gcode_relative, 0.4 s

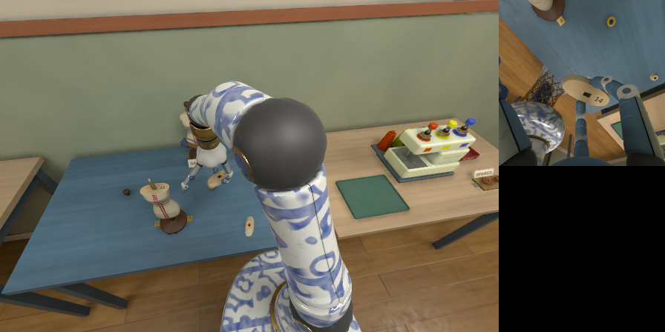R 451 182 263, 0 -1 -100, 46 -89 1, 95, tips 0 -111 127, 24 12 148, -26 13 149. Base. Camera 17 139 803, 65 -10 -76, -15 -99 0

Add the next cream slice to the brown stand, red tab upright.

G91 G1 X-10.4 Y80.2 Z35.7 A0.1 B0.2 C-11.6 S80.4
